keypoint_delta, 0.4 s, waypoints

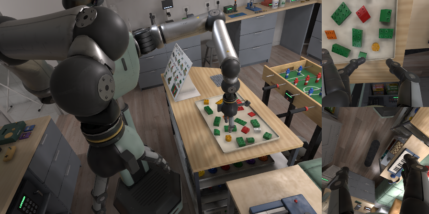R -120 346 215, 0 100 0, 72 0 69, 126, tips 0 -75 145, 23 74 147, 0 74 147, -23 74 147. L 216 714 722, -1 100 1, -1 1 -100, 49, tips 0 35 145, 23 -102 129, 0 -32 147, -23 -102 129. Base. Camera 1631, -11 60 79, 99 17 0

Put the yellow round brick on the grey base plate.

R499500500501500500501500500 L502510501501499499498500499t500500500i500500499m500500500r500500499 B500500500
